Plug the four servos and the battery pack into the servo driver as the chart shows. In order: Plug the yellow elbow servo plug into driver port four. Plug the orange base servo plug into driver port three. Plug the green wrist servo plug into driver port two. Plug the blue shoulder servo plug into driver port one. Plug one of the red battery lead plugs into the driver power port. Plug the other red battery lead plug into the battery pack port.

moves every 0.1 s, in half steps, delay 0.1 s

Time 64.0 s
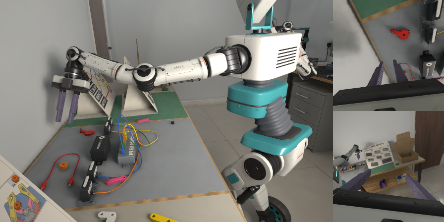C522 R624533603406533495508537593128e708571567 L398588435480588457598519494035e481546443

L510536406480500494500
L514530404480500494500
L515524401478500494500
L517516399478500494500
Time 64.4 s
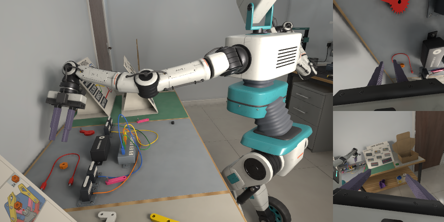C522 R624533603406533495508537593128e708571567 L401595413484581444599513491035e484549434

L519510400478500492500
L522504402478500492500
L522498406478500492500
L518492417480502494500
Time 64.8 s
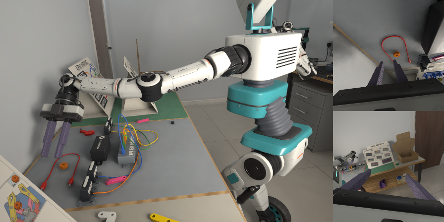C522 R624533603406533495508537593128e708571567 L405597394489573432599506490035e486550427

L516490434484502493500
L513490451489500494500
L510492466491500498500
L504496481
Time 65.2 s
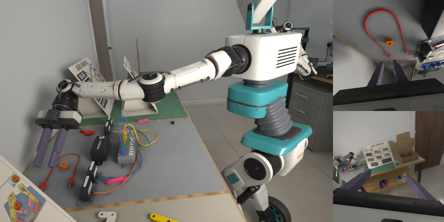C522 R624533603406533495508537593128e708571567 L408594379491565424599500489035e489548420

hold
L500500500
hold
L500500498500498500485
L500504490
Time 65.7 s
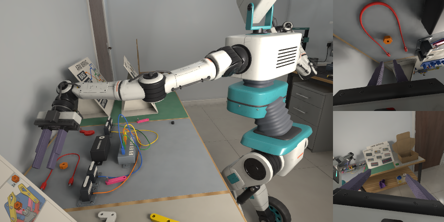C522 R624533603406533495508537593128e708571567 L408594378491564424599500489035e489548420

L499510482500500498500
L498522478
L499534484
L500536490498500500500
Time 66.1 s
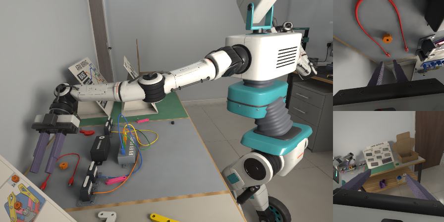C522 R624533603406533495508537593128e708571567 L408597375492565424599499489035e488549422

L499532494
L500524498
L500516500
hold
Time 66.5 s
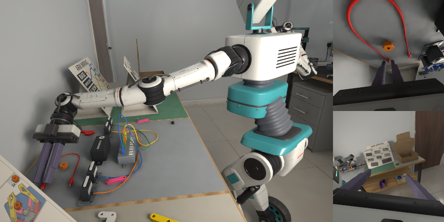C522 R624533603406533495508537593128e708571567 L408604373492564423599499489020e488552424

hold
L500500500500500500480
hold
hold
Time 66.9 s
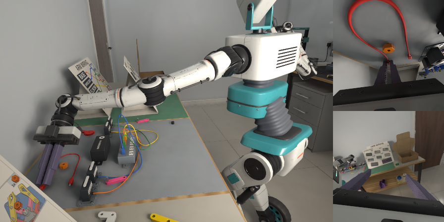C522 R624533603406533495508537593128e708571567 L408605373492564424599499489010e488552424

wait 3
L500484502
L501466504
L508448509
L513436516501498504500
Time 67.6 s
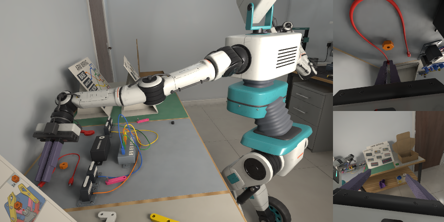C522 R624533603406533495508537593128e708571567 L408600374492564424599500489010e489549420

L523426526503488516500
L532424539508476531500
L537432546513464546500
L540444549515456558500
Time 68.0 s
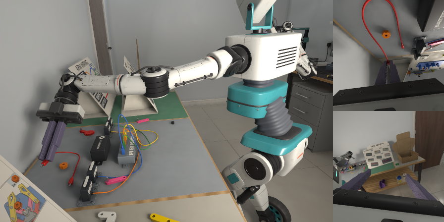C522 R624533603406533495508537593128e708571567 L413584381489565425598518501010e494537410

L541456551519450564500e528426468
L543464551520448563500e528446474
L545468552522448563500e526460477
L546472556522448563500e524472479
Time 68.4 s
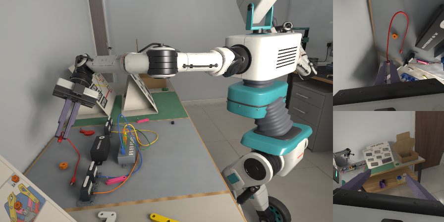C522 R624533603406533495508537593128e708571567 L422574393483568429572558539010e500523403

L548478558524448561500
L548484558526448558500
L546488558526446558500
L546492558528446558500e513476495
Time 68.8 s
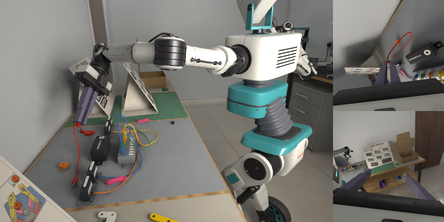C522 R624533603406533495508537593128e708571567 L433569406477571434519570569010e505519399

L546496558530446557500e516454501
L546502558529444555500e515448505
L544508557531444555500e512446512
L541514555533446555500e512452512
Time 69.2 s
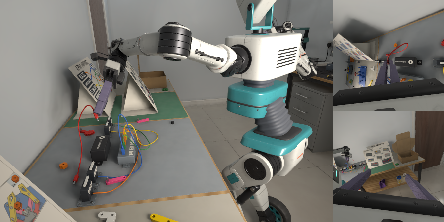C522 R624533603406533495508536593128e708571567 L443569418471573438460550577010e508508401

L541522555535446552500e508466511
L543534555534448548500e496494509
L541550553525460536500
L538564550516476521500e468530514
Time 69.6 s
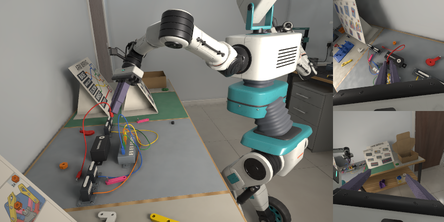C522 R624533603406533495508537593128e708572567 L452573429466575443424513563010e508505402

L527566535508488509500e469520520
L516560519
L506548509502500500500
L503534504
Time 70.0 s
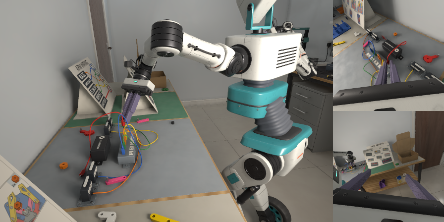C522 R624533603406533495508537593128e708571567 L458589437465576445416501554010e500513406

L502516502
hold
L500500500
hold
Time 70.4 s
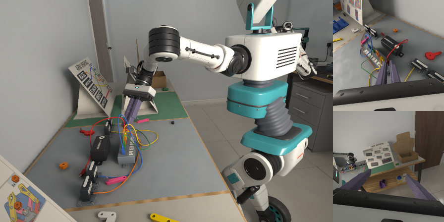C522 R624533603406533495508537593128e708571567 L458592437465576445416501555010e500514406

hold
hold
hold
hold
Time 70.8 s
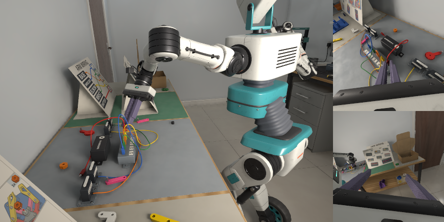C522 R624533603406533495508537593128e708571567 L458592437465576445416501555010e500514406

hold
hold
hold
hold
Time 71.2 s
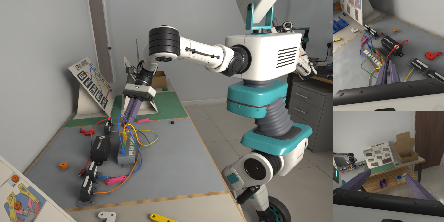C522 R624533603406533495508537593128e708571567 L458592437465576445416501555010e500514406

hold
hold
hold
hold
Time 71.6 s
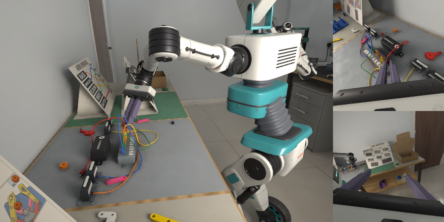C522 R624533603406533495508537593128e708572567 L458592437465576445416501555010e500514406

hold
hold
hold
hold
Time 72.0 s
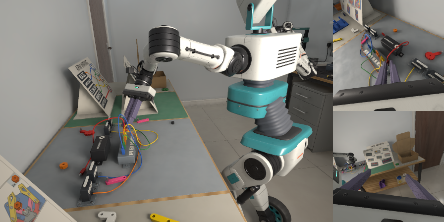C522 R624533603406533495508537593128e708572567 L458592437465576445416501555010e500514406

hold
hold
hold
hold
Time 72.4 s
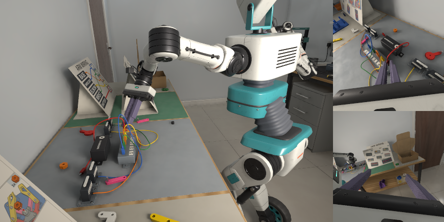C522 R624533603406533495508537593128e708572567 L458592437465576445416501555010e500514406

hold
hold
hold
hold
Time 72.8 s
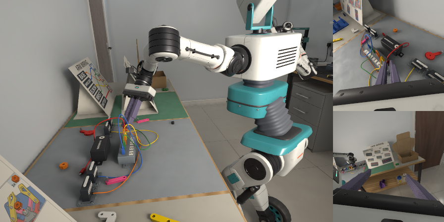C522 R624533603406533495508537593128e708571567 L458592437465576445416501555010e500514406

hold
hold
hold
hold
L502504500502502500500
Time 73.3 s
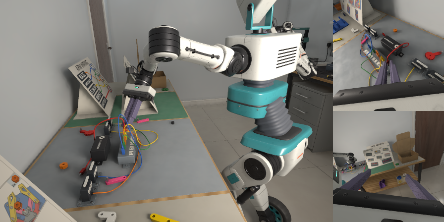C522 R624533603406533495508537593128e708571567 L458592437465576445416501555010e500514406

L504508499
L504508501
L500506502
L500506500
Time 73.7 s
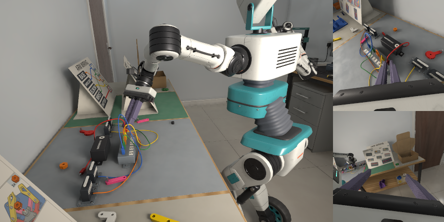C522 R624533603406533495508537593128e708572567 L459593437465577446417500555010e500513406

L500506500
L500508500
L500506500
hold
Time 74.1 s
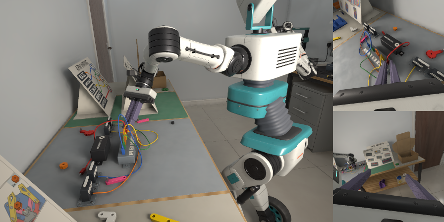C522 R624533603406533495508537593128e708571567 L459594437465576446417500555010e500514406

hold
L500504500502500500500
hold
hold
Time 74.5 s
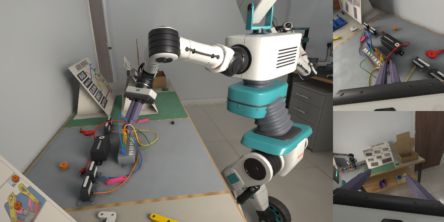C522 R624533603406533495508537593128e708571567 L459595437465577446417500555010e500514406

L500510500
L500518500
L500524500
L498526500
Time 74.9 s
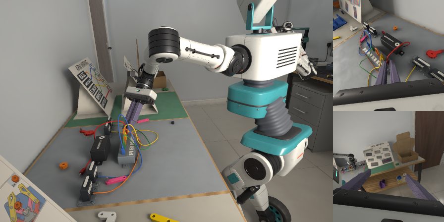C522 R625533603406533495508537593128e708571567 L459596437464576446417500555010e499515407

L498526500
L500522500
L500524500
L500522500
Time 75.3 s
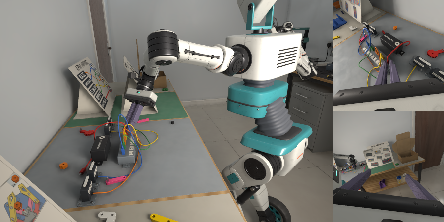C522 R625533603406533495508537593128e708572567 L459597437464575445416500555010e499517407

L500516500
L500508500
L500502500
L500498500
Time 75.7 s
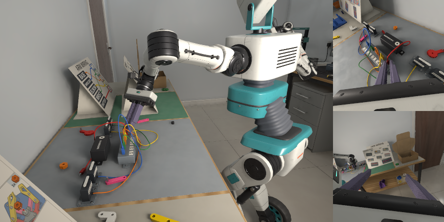C522 R624533603406533495508537593128e708572567 L459597437464576446417500555010e499515407

hold
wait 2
L500498500500500500510
hold
hold
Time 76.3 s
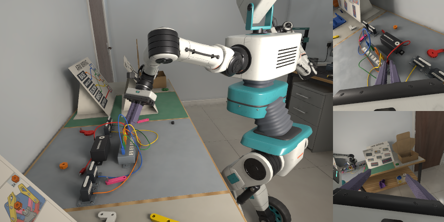C522 R624533603406533495508537593128e708571567 L459597437465577447417500555010e500515406

hold
hold
hold
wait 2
L506486509
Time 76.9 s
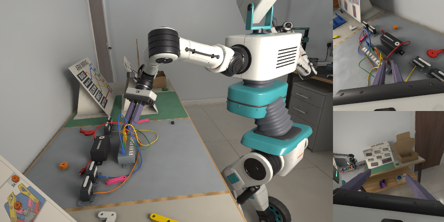C522 R624533603406533495508537593128e708571567 L459596437465577447417500555020e500515406

L512470518
L517454525e497500505
L518440527498502498500e498478511
L514424520491514485500e508438521
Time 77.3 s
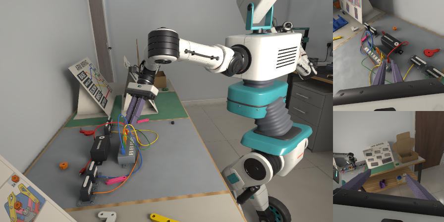C522 R624533603406533495508537593128e708572567 L461590441465577447417500555020e499515407

L509416513482530471500e524402530
L501426504478544459500e537396534
L493442493474552450500e539412533
L486454480473556444500e528446519
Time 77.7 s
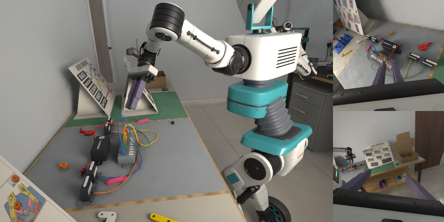C522 R624533603406533495508537593128e708572567 L463573444468577445433522570020e504497413

L482460473473558444505
L477466468475558444500
L474470462476558441509e515480505
L471476455478558441500e516480507
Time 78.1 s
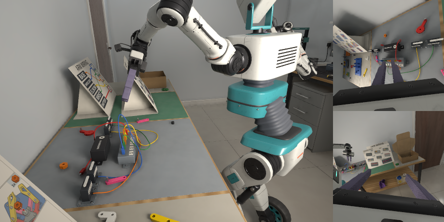C522 R624533603406533495508536593128e708571567 L459564438476577441485557581025e508490414

L468480449479558443504e506498497
L462490442481558443500e496510491
L459498439482558440503e492514491
L459508437484558440500e489518494
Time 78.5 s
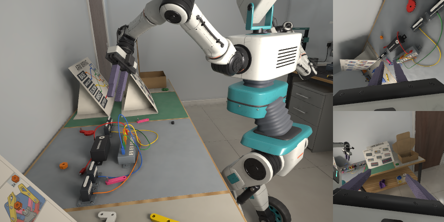C522 R624533603406533495508536593128e708571567 L451560425486577438553559561036e509489414

L459518435486558440500
L458528433488558439500
L458540431489558441500
L458556433492550449500
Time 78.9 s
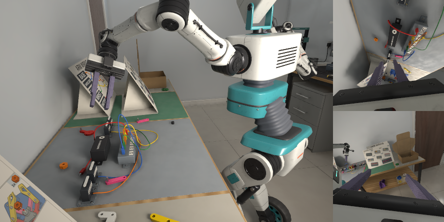C522 R624533603406533495508537593128e708572567 L443563412493576436590532529036e506494413

L461570436494540458500
L467580443497526474500
L474586452498514488500
L483582467e480540500
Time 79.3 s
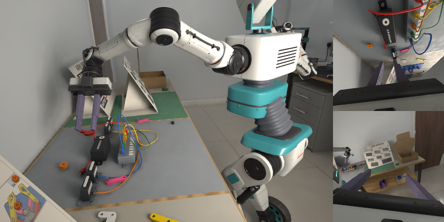C522 R624533603406533495508537593128e708572567 L434580397499575434600500499036e499507412

L490574480
L493558487
L497542494
L500522498
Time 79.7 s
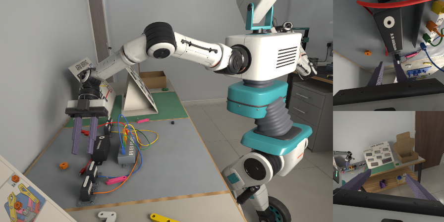C522 R624533603406533495508537593128e708572567 L432594392498574433600500497036e497512411

L500506500500500500500
hold
hold
L500500500500500500484
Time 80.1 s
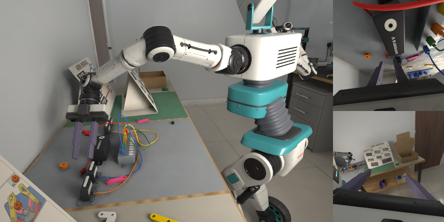C522 R624533603406533495508537593128e708571567 L432596392498574433600500497036e496514411

hold
hold
hold
hold
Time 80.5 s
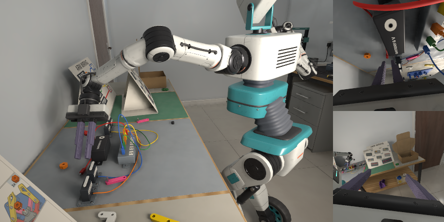C522 R624533603406533495508537593128e708571567 L432596392498574433600500497020e496514411

L499500496496500501500
L498500492492498500500
L497504493488496500500
L497510493486496501500
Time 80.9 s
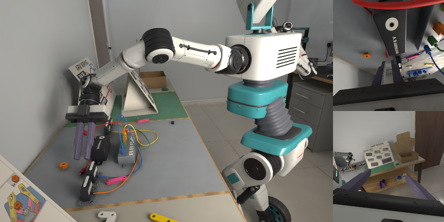C522 R624533603406533495508537593128e708571567 L431597391499570429600500498020e495517412

L499520494486496501500
L499528494488496500500
L501532494
L501530496
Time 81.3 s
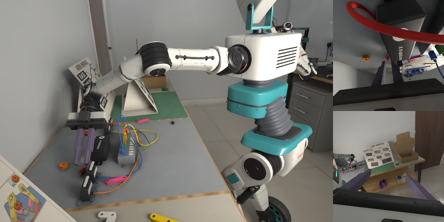C522 R624533603406533495508537593128e708571567 L431602389501564424600500501020e492526413

L500520500
L498516502
hold
L500516502502500500479
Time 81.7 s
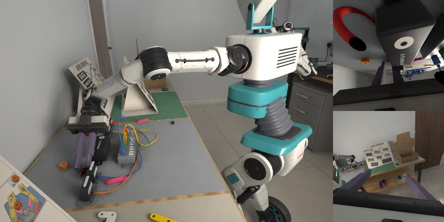C522 R625533603406533495508537593128e708571567 L431604389501564423600500501021e492528413

L500516502500500500500
hold
hold
hold
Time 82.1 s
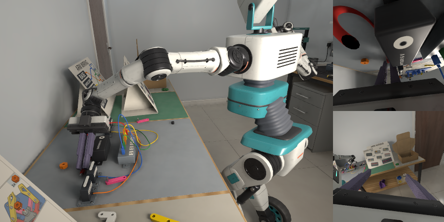C522 R625533603406533495508537593128e708572567 L432604389501564423600500501010e492529412

hold
hold
hold
L501498504
L499480506
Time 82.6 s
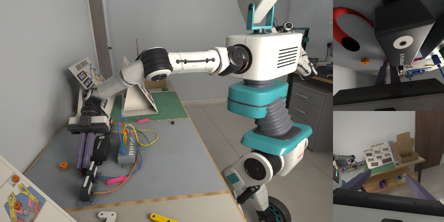C522 R625533603406533495508537593128e708572567 L431604389501564424600500501010e492529412

L500454510
L506432509498498502500e505442507
L507420513503492514500
R498500500 L506414521505480527500
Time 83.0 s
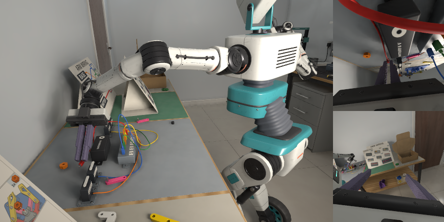C522 R624533603406533495508537593128e708571567 L431593391500564423600503502010e494517413

L507424527506468544500
L505440527507460558500
R502500500 L504452530510456563500
L506458531512454563500
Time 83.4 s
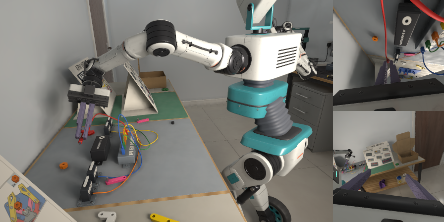C522 R624533603406533495508537593128e708571567 L433577397493568427588538527010e499508410

L506466531514452562500
L507470533516452562500
L507476535518452560500
L507480535520452559500
